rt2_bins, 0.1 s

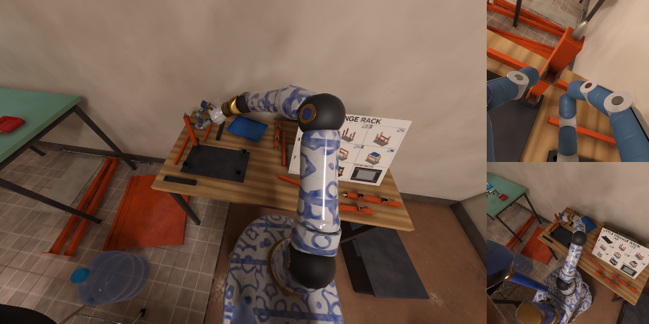R 589 396 955, 13 87 -48, 99 -14 1, 22, tips 0 -40 147, 7 4 147, -8 4 147. Base. Camera 13 156 1445, 58 4 -81, 7 -100 0

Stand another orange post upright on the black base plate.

0 127 119 131 120 120 130 216 128 128 128 128 128 128 128 128 128 128 128 128
